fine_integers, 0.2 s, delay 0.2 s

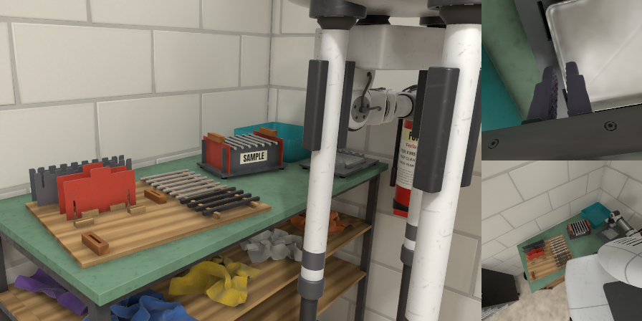R 671 -324 45, 0 0 -100, -94 -34 0, 11. Base. Camera -523 687 413, 85 -46 -26, -47 -88 2
67112,-32359,4540,25743,-17982,3,1118,0,0,0

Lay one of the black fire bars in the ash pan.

68444,-27262,11149,25666,-18109,3,2618,-2,4,2
